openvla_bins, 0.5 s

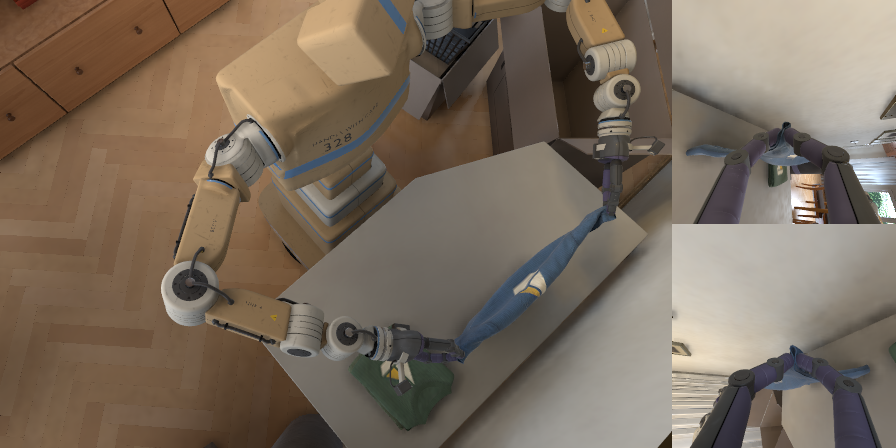R 233 245 846, 95 18 25, -31 52 80, 0, tips 0 4 144, 0 20 145. L 572 -34 929, -3 100 3, -33 1 -94, 0, tips 0 7 146, 0 -8 149. Base. Camera 1941, -2 -28 -96

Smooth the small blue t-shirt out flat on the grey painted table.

102 109 167 121 115 109 0 128 128 128 128 128 128 103 109 168 135 140 148 0 128 128 128 128 128 128 128 128 128
